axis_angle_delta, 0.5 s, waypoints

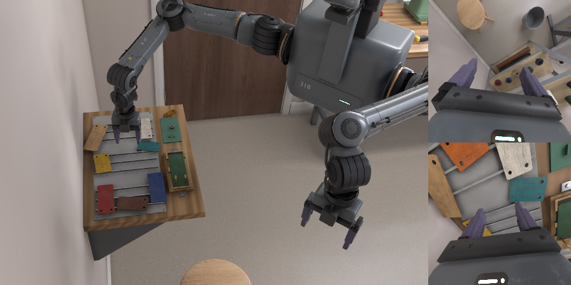R 376 -587 59, 0 0 -100, -54 84 0, 65. L 584 219 412, 0 0 -100, 0 100 0, 94. Base. Camera 1282 328 1331, -60 -37 -71, -56 83 5

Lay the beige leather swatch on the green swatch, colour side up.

right position: 0.2 -15.3 -0.7; rotation: -0.07 -0.01 -1.00 7.4
left position: 0.0 0.0 0.0
base: 0.0 0.0 0.0
